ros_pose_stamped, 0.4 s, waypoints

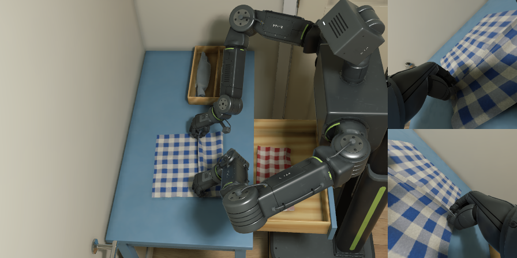R 513 -95 796, 11 1 -99, 99 5 11, 0, tips 13 38 102, 18 49 105, 3 48 104, -10 45 102, -24 47 92. L 481 127 796, 7 1 -100, -100 -6 -7, 0, tips 13 -38 102, 18 -48 105, 3 -47 104, -11 -43 102, -23 -45 92. Base. Camera 335 890 2154, 12 -60 -79, -99 -9 -8
right_pose: {position: {x: 0.5130, y: -0.0952, z: 0.7965}, orientation: {x: 0.690, y: 0.722, z: 0.039, w: 0.037}}
right_gripper: {position: 0.0000}
right_thumb: {thumb_x: 0.0134, thumb_y: 0.0378, thumb_z: 0.1018}
right_index: {index_x: 0.0178, index_y: 0.0487, index_z: 0.1045}
right_middle: {middle_x: 0.0031, middle_y: 0.0482, middle_z: 0.1040}
right_ring: {ring_x: -0.0104, ring_y: 0.0446, ring_z: 0.1023}
right_little: {little_x: -0.0237, little_y: 0.0467, little_z: 0.0920}
left_pose: {position: {x: 0.4810, y: 0.1273, z: 0.7958}, orientation: {x: -0.728, y: 0.685, z: -0.021, w: 0.025}}
left_gripper: {position: 0.0000}
left_thumb: {thumb_x: 0.0128, thumb_y: -0.0379, thumb_z: 0.1021}
left_index: {index_x: 0.0183, index_y: -0.0482, index_z: 0.1054}
left_middle: {middle_x: 0.0031, middle_y: -0.0470, middle_z: 0.1039}
left_ring: {ring_x: -0.0106, ring_y: -0.0433, ring_z: 0.1023}
left_little: {little_x: -0.0233, little_y: -0.0454, little_z: 0.0917}
base: {forward: 0.0000, left: 0.0000, turn_left: 0.000}

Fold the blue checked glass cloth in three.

right_pose: {position: {x: 0.5139, y: -0.0951, z: 0.7958}, orientation: {x: 0.690, y: 0.722, z: 0.039, w: 0.037}}
right_gripper: {position: 0.0040}
right_thumb: {thumb_x: 0.0124, thumb_y: 0.0297, thumb_z: 0.1048}
right_index: {index_x: 0.0176, index_y: 0.0497, index_z: 0.1056}
right_middle: {middle_x: 0.0031, middle_y: 0.0502, middle_z: 0.1051}
right_ring: {ring_x: -0.0104, ring_y: 0.0507, ring_z: 0.1023}
right_little: {little_x: -0.0236, little_y: 0.0518, little_z: 0.0920}
left_pose: {position: {x: 0.4819, y: 0.1274, z: 0.7951}, orientation: {x: -0.728, y: 0.685, z: -0.022, w: 0.025}}
left_gripper: {position: 0.0110}
left_thumb: {thumb_x: 0.0127, thumb_y: -0.0262, thumb_z: 0.1050}
left_index: {index_x: 0.0172, index_y: -0.0506, index_z: 0.1055}
left_middle: {middle_x: 0.0031, middle_y: -0.0500, middle_z: 0.1049}
left_ring: {ring_x: -0.0106, ring_y: -0.0503, ring_z: 0.1023}
left_little: {little_x: -0.0234, little_y: -0.0525, little_z: 0.0917}
base: {forward: 0.0001, left: -0.0001, turn_left: 0.000}
